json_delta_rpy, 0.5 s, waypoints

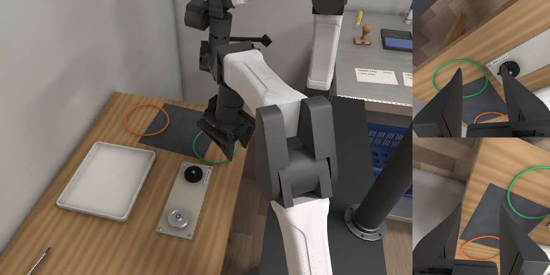R 329 -355 129, 7 6 -100, -24 97 4, 49. L 256 -81 130, 11 -6 -99, 48 87 0, 51. Camera 194 410 707, 19 -66 -73, -97 -24 -3

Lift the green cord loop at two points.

{"right": {"position": {"x": 31.4, "y": 50.6, "z": -36.1}, "rotation": {"roll": 0.6, "pitch": -1.4, "yaw": 17.7}, "grip": 0.43}, "left": {"position": {"x": 6.6, "y": -21.0, "z": -35.7}, "rotation": {"roll": 4.6, "pitch": -1.8, "yaw": -38.8}, "grip": 0.48}}
